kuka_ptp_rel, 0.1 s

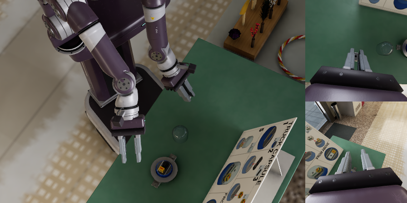R joints 0 -8 65 69 107 -28 95, 574 -289 263, 64 -44 -63, -58 -82 -1, 32. L joints -35 16 49 97 -100 24 -30, 435 31 69, 51 13 -85, 30 -95 4, 15. Torso joints 748. Camera 1112 -473 1614, -42 22 -88, 60 80 -8

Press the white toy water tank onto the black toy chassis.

L: PTP_REL {A1 1.20, A2 -2.70, A3 3.94, A4 -3.15, A5 -7.14, A6 -3.58, A7 1.07}
L: GRIP(0.3)
